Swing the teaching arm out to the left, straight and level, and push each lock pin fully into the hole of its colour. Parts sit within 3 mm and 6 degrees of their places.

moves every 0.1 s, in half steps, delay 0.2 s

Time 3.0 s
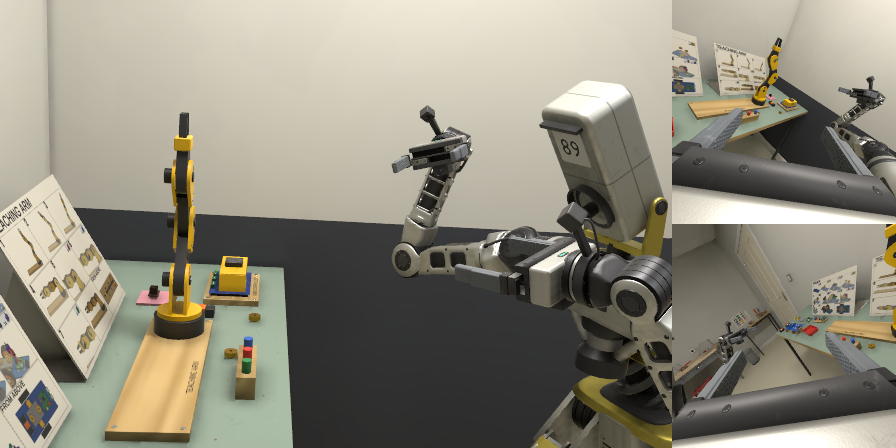C514 R544554608459507409414532541110e553621670 L553567493433510574572482567110e630622451

hold
R500496500 L500496500
R500486500e500488500 L500488500e500488500
R500476500e499476498 L500476500e500474500
R500466500e500464500 L500464500e500464500
R500454500e502454506 L500454500e497456500
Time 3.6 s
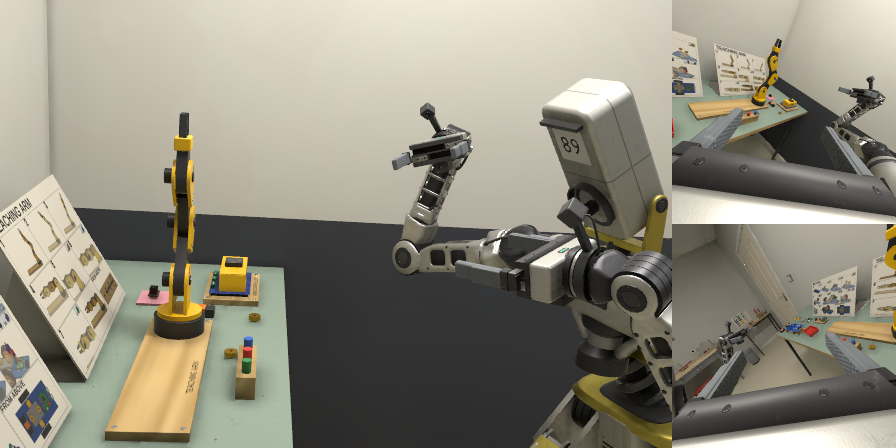C514 R544552608459507409414532541110e553619670 L553565493433510574572482567110e630620450

R500450500e503450508 L500450500e496454501
R500458500e501458502 L500458500e498458501
R500460500e499460498 L500460500e500458500
R500458500e500458500 L500458500e500458500
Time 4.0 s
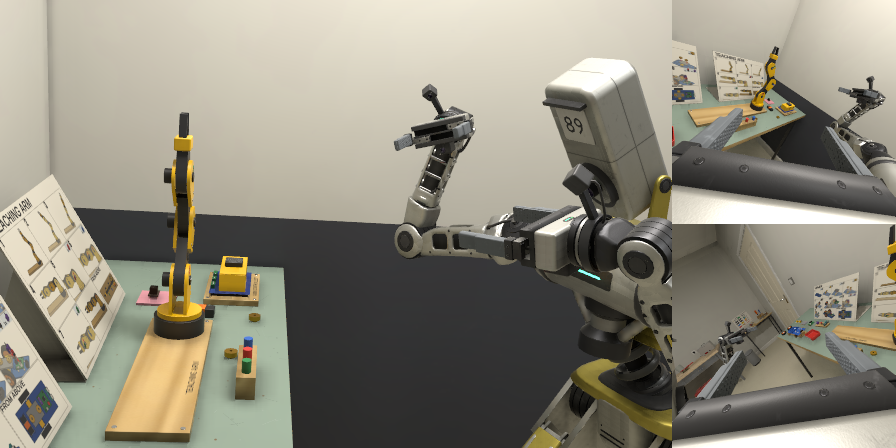C514 R544542608459507409414532541110e553609671 L553555493433510574572482567110e630611450

R500458500e500458500 L500458500e500458500
R500460500e499460498 L500460500e502460499
R500460500e500460500 L500462500e500460500
R500460500e500460500 L500460500e500460500
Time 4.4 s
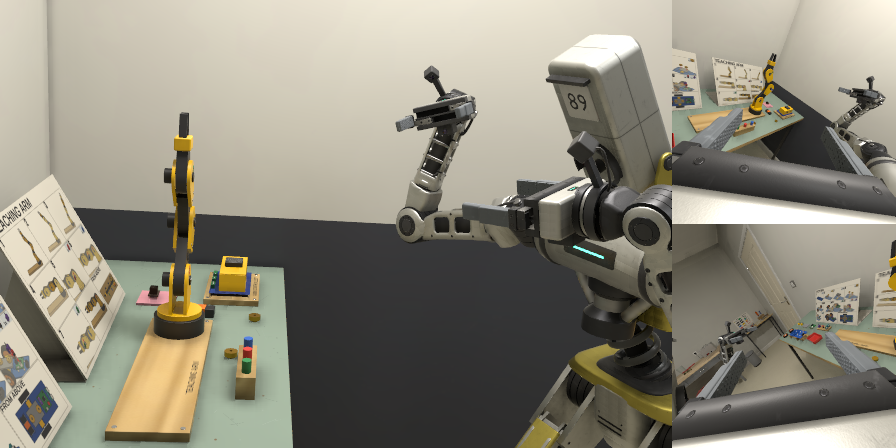C514 R544533608459507409414532541110e553600671 L553546493433510574572482567110e629602450

R500462500e499462498 L500462500e500462500
R500464500e499464498 L500464500e500464500
R500464500e500464500 L500464500e500464500
R500464500e500466500 L500464500e500464500
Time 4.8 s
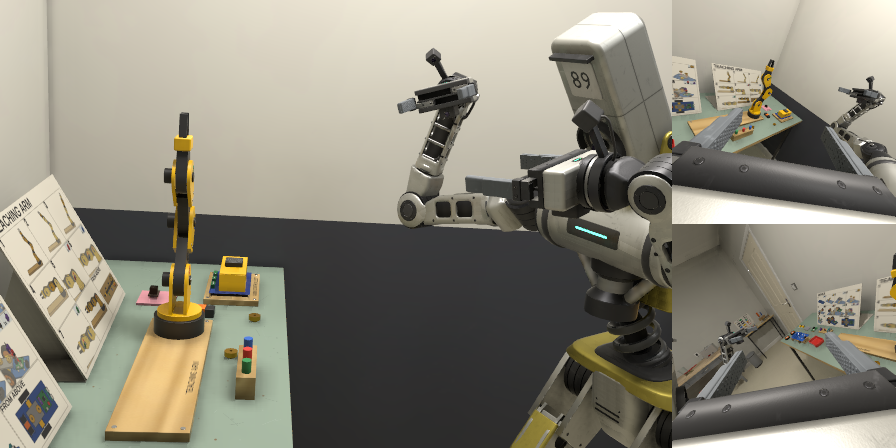C514 R544524608459507409414532541110e553591671 L553537493433510574572482567110e630593450

R500464500e500464500 L500464500e500464500
R500466500e499468498 L500468500e503466500
R500476500e496478491 L500476500e506472501
R500490500e496490491 L500488500e506486501
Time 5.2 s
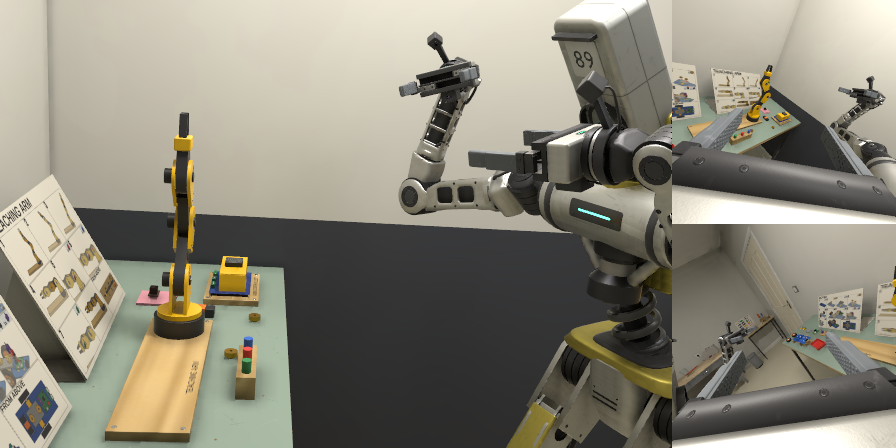C514 R544516608459507409414532541110e553583671 L553529493433510574572482567110e630585450

hold
hold
hold
hold
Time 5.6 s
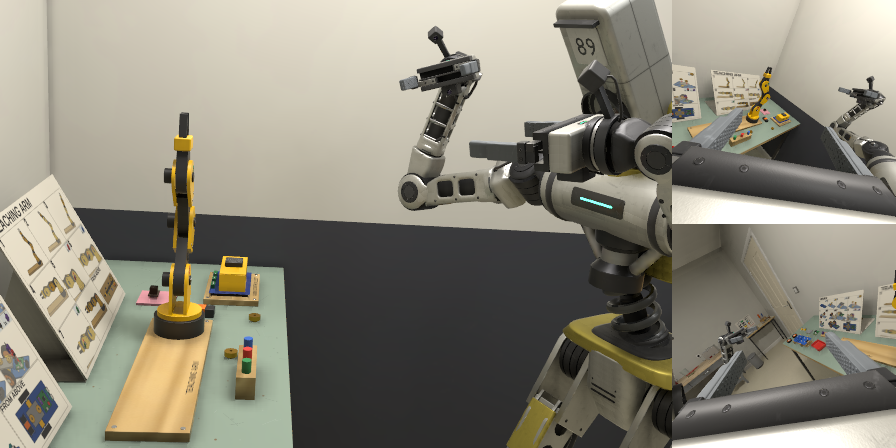C514 R544514608459507409414532541110e553580669 L553527493433510574572482567110e631581450

hold
B500500496
B501500488
B503500477
L498500501 B504500467
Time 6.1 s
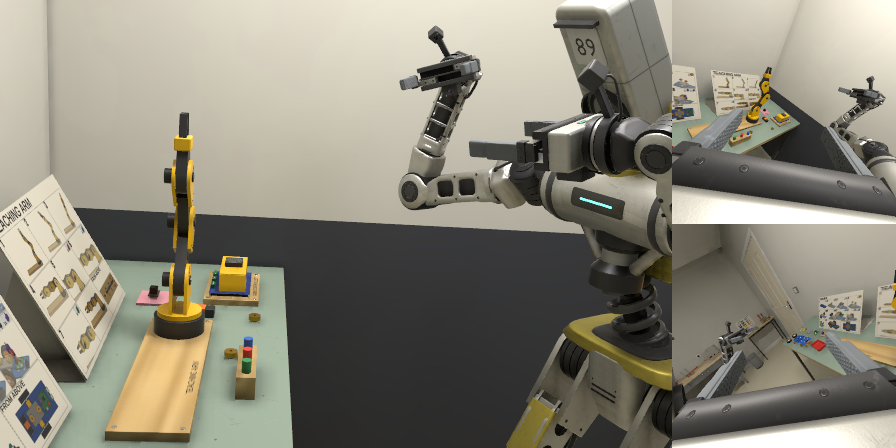C514 R544514608459507409414532541110e553580670 L553527493433510574572482567110e630581450

R500500503 B505500458
B506500450
B507499442
L498500501 B507499435
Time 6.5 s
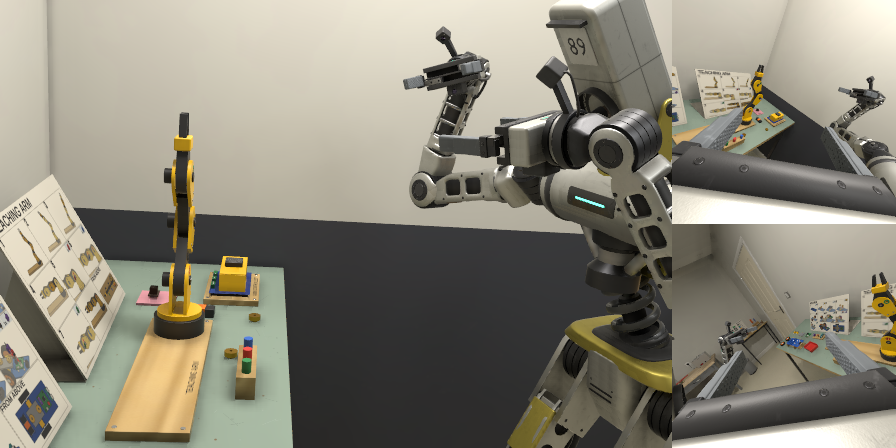C514 R547514617450507414419532549110e561580677 L544527502441510580578482560110e616581451

B508500430
B508500427
B509499424
B509499422
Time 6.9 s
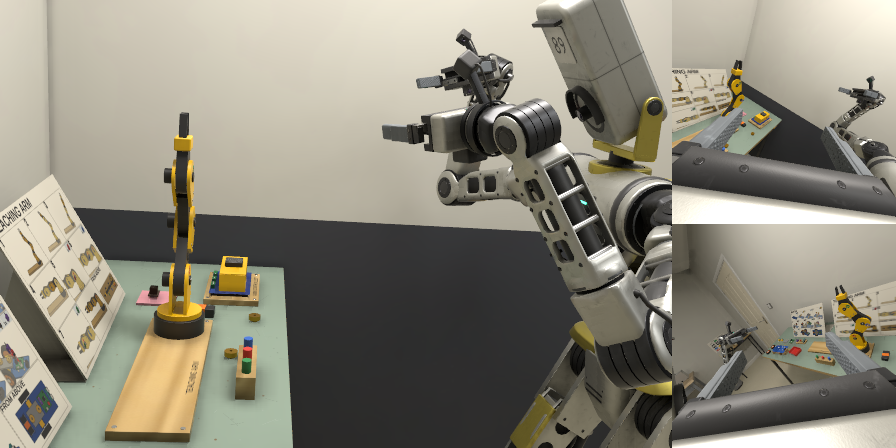C514 R554514633434507425430532564110e580580689 L528527521458510590588482543110e590581457

L500500503 B509499422
B509500424
B508500427
R500500500 B508499432
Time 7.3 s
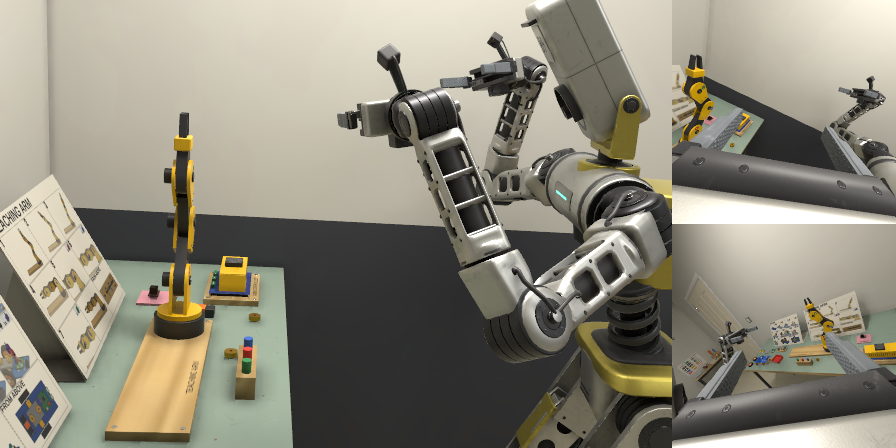C514 R565514649420507440445532577110e605580698 L516527544478510597595482524110e559581471

B507499437
B506500443
L500500497 B505500451
B505500460
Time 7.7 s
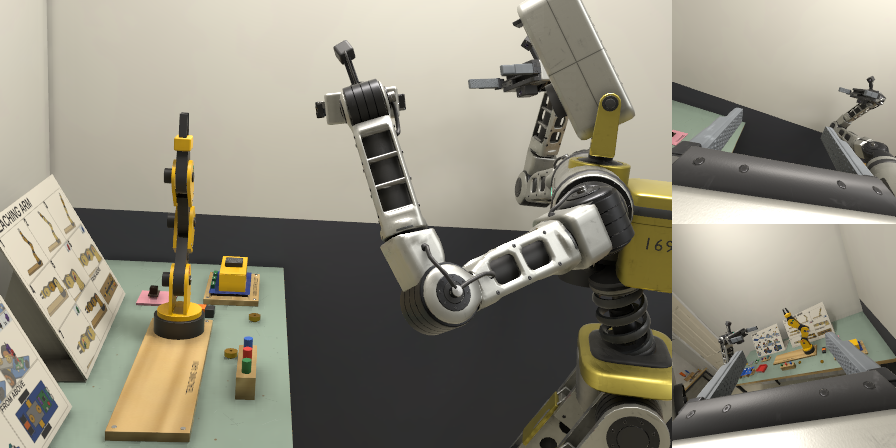C514 R581514663408507462466532588110e629580701 L509527574502510599598482500110e536581489

R497500500 B504500469
L499500498 B503500478
B501500489
L500500497
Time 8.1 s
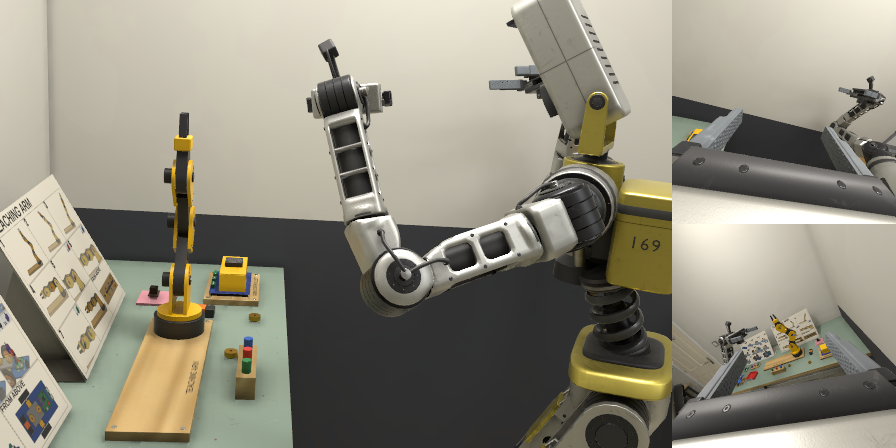C514 R591514669404507474477532592110e644580701 L508527589515510598598482487110e524581502

hold
hold
hold
hold
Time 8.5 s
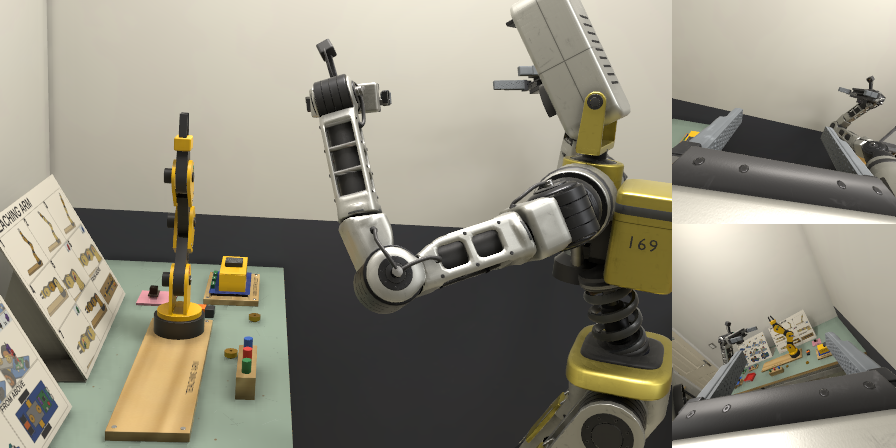C514 R593514669403507476479532593110e646580700 L508527591516510598597482485110e522581504

hold
L472502498529488489490
L442506498556476479500
L428512493565472478500
L426510489567470477500
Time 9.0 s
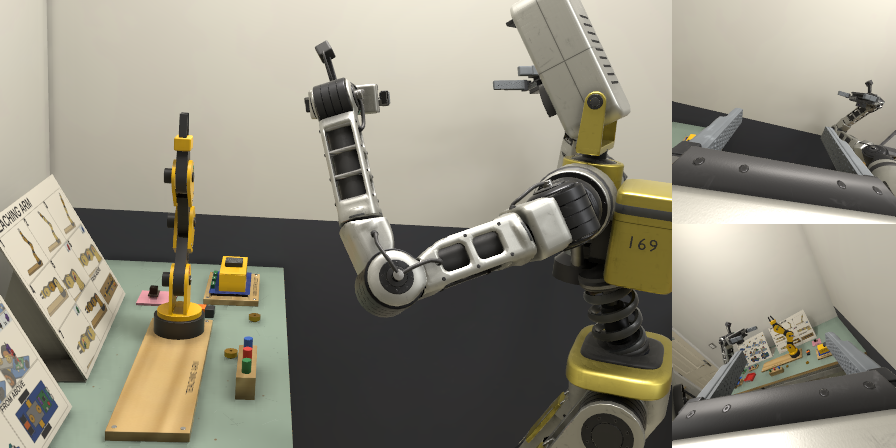C514 R593514670403507476479532593110e646580700 L506527591513501599597480487102e524585503

L423512486563466474500
L420516484560462474500
L417520484556458475500e553570590
L414524483550456474500
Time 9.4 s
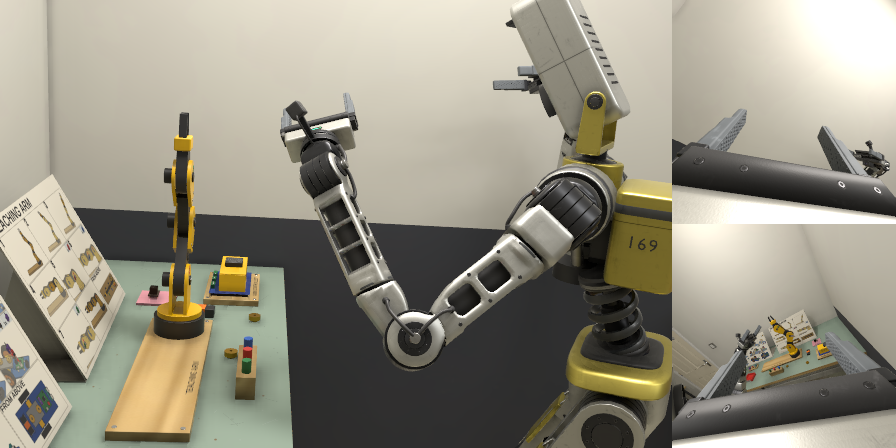C514 R593514669403507476479532593110e646580700 L492529589491458590595468495100e536608511

L420524484537456476500
L432520487525458480500e496496498
L447516491509464486500e461462425
L455518493495468486500e450444406
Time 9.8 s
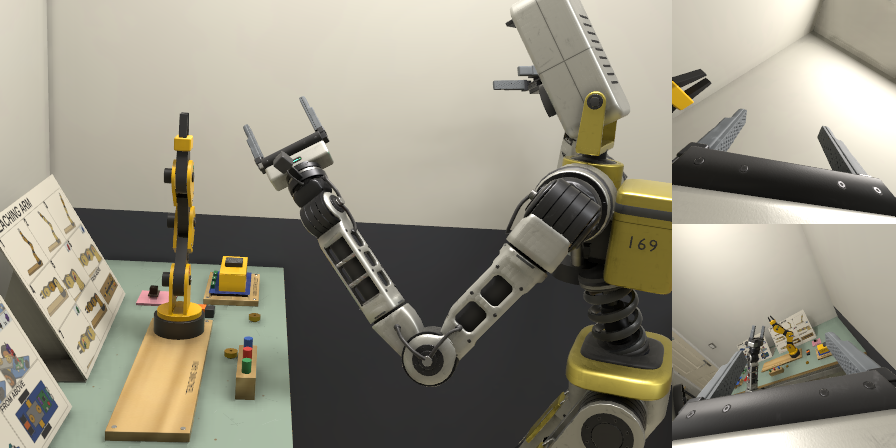C514 R593514670403507476479532593110e646580700 L471534585451433555585448511100e545620529

L461516494483468487500e452434416
L466516497469466488500
L472514498455466488500
L477512499445466485500
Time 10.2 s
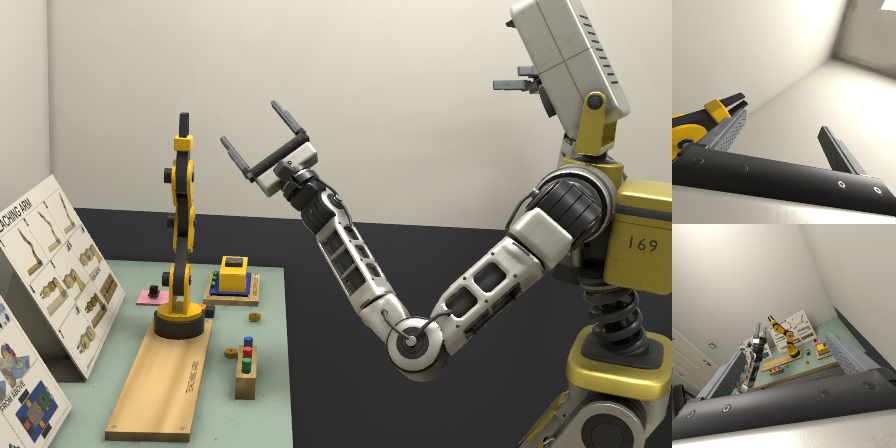C514 R593514669403507476479532593110e646580700 L461538584432439541573440533100e536609513

L482512498440468482500
L487514499435472478500
L490514500433476472500
L493512497435480465500
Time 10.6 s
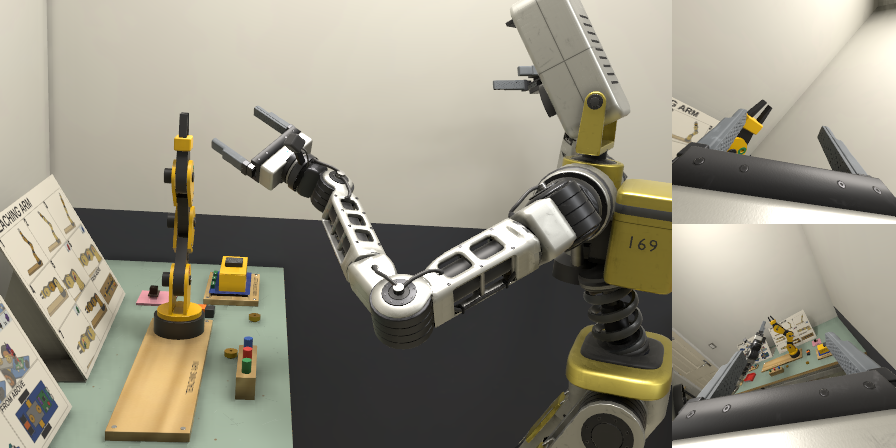C514 R593514669403507476479532593110e646580700 L455541583416463540554454571100e527589499

L496512498442484463500
L498512497450486465500
L499512498463490470500
L500508500478494479500
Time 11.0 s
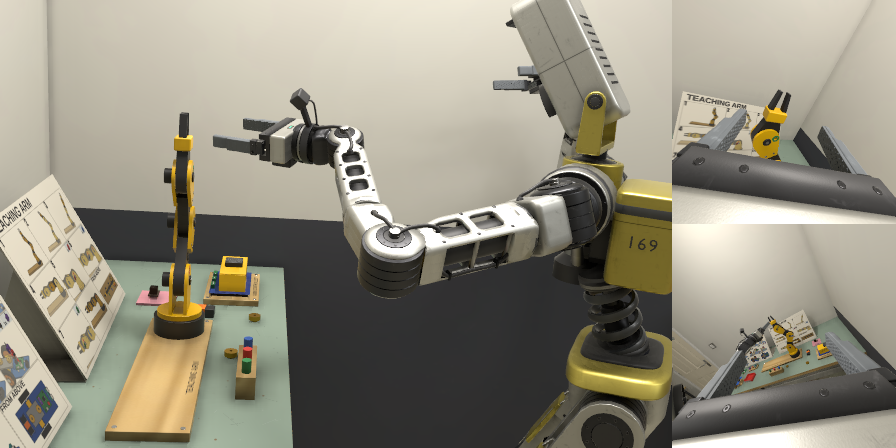C514 R593514669403507476479532593110e646580700 L454543582406498535535481592100e521571500

L502504499486498488500
hold
L500500500499498498500
hold
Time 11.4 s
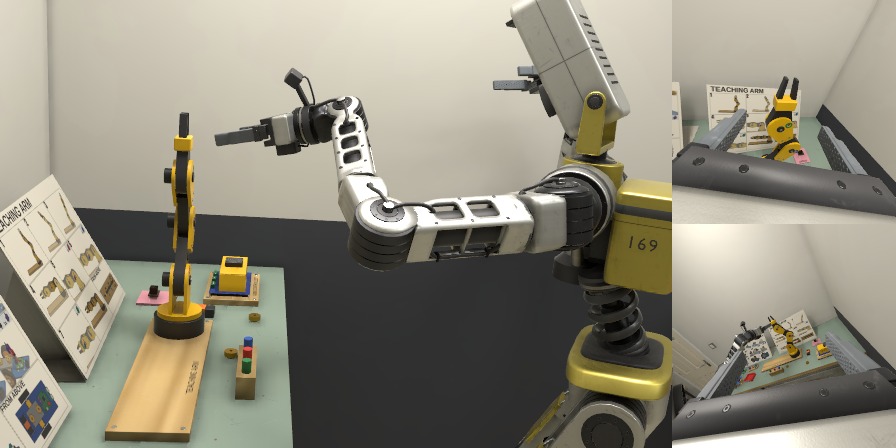C514 R593514669403507476479532593110e646580700 L454545582406524526527499596100e518564505

hold
L499500498
hold
hold
L480508510500490507489
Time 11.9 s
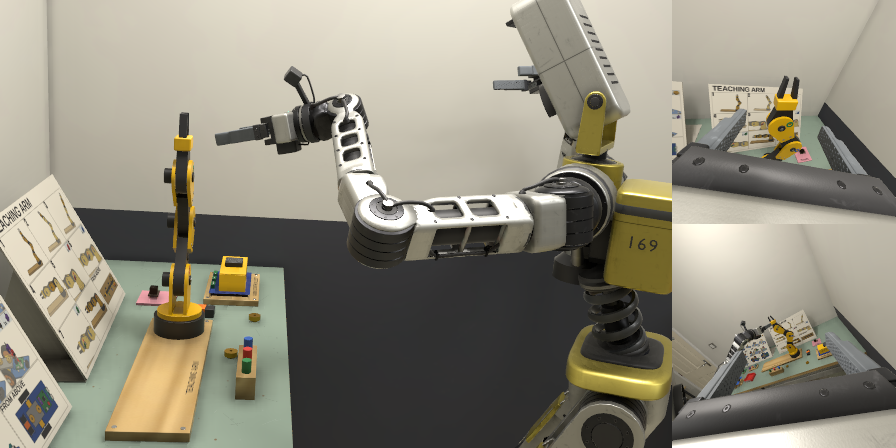C514 R593514669403507476479532593110e646580700 L454545582407526525526500597100e518564505

L460514519502478513479
L453516524502474516500
L454512518500474517490
L455510513501474519500
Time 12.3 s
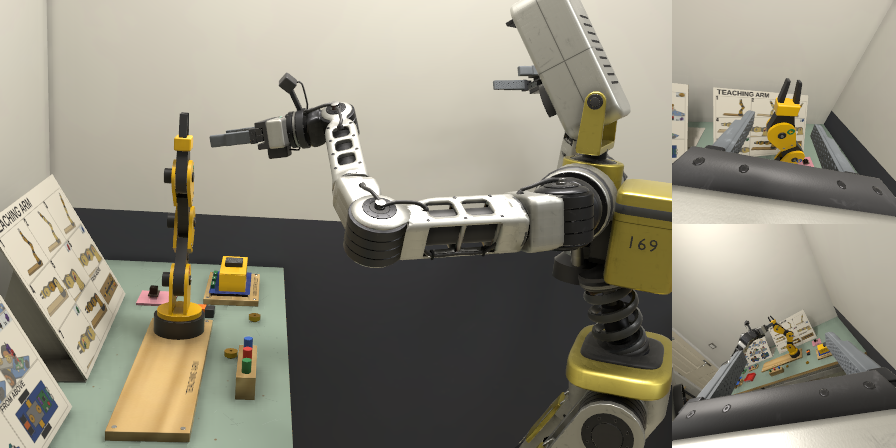C514 R593514669403507476479532593110e646580700 L449547584404521517518501598079e517565510

L455508510503476518500
L451508508502482513500
L447506506500486510500
L457504502
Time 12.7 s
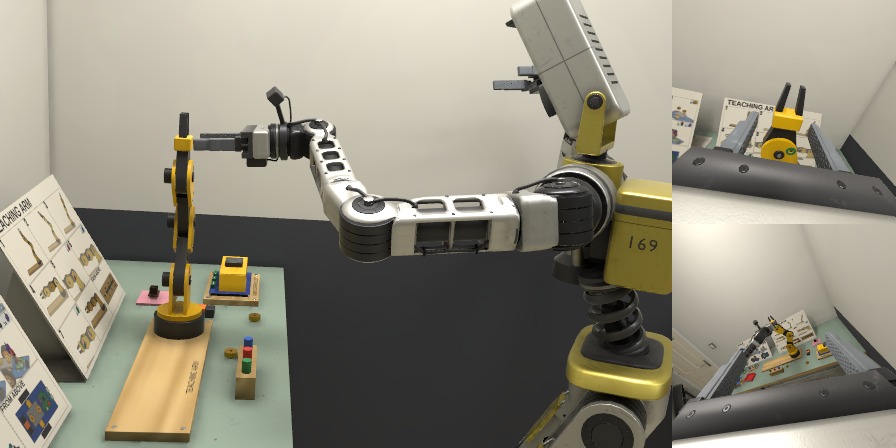C514 R593514669403507476479532593110e646580700 L437549587400507496496500600069e515568523

L471502501501498502503
L484500499
L493500500500500500497
hold
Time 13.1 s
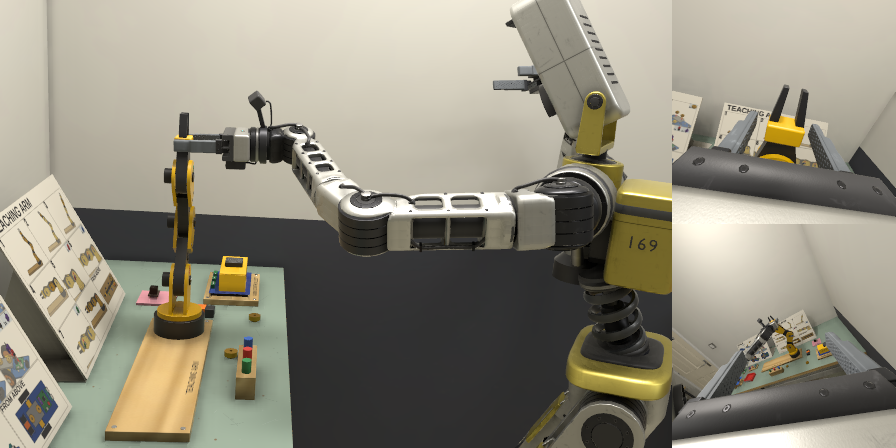C514 R593514669403507476479532593110e646580700 L429550588400503491491500600072e515567530

hold
L500502500500502500460
L499502498500500500460
L499500498500500500460
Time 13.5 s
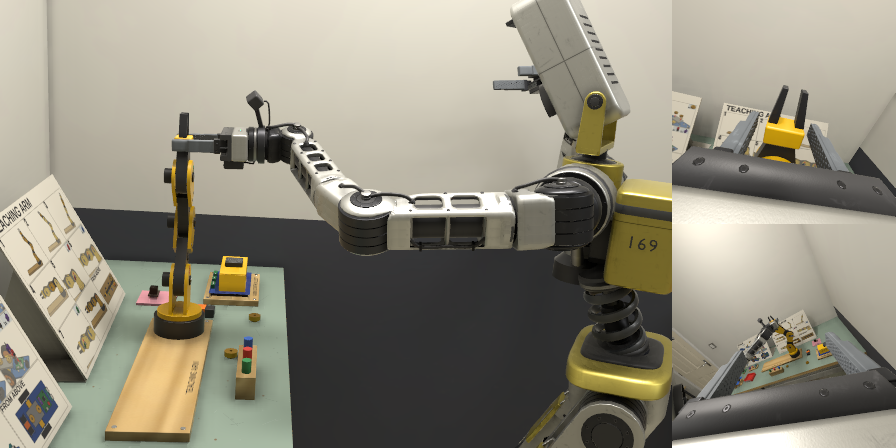C514 R593514669403507476479532593110e646580700 L428550588400503491491500600054e515567531

L500500500500500500490
L500500500500500500490
L500500500500500500490
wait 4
L497488527
L494478556
L493478576
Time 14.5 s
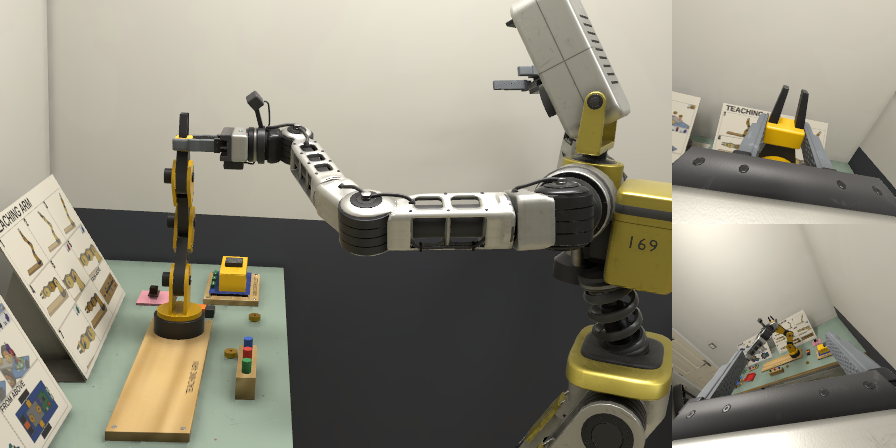C514 R593514669403507476479532593110e646580700 L428550588400503492492500600043e515567530

L493486579
L494494571
L495498555
L498492524507500500500
